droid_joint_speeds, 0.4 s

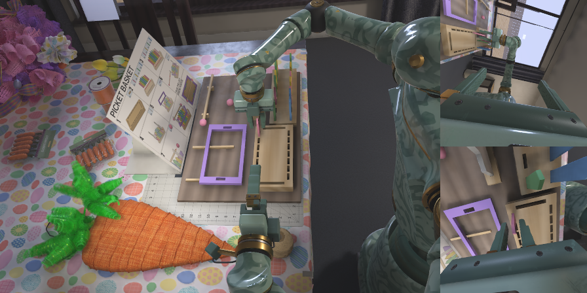R joints 104 48 -91 104 -126 108 -69, 530 -236 87, 0 -1 -100, -100 1 0, 24. L joints 93 71 -76 110 -22 60 -11, 484 159 304, 0 -100 0, 1 0 100, 110. Torso joints 194. Base. Camera 390 654 1011, 20 -64 -74, -98 -11 -16

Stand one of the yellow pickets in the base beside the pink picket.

[0.09, 0.01, 0.01, 0.01, 0.03, 0.08, -0.04, 0.78, 0.00, 0.00, 0.00, 0.00, 0.00, 0.00, 0.00, 0.00, 0.000, 0.000, 0.000, 0.000]
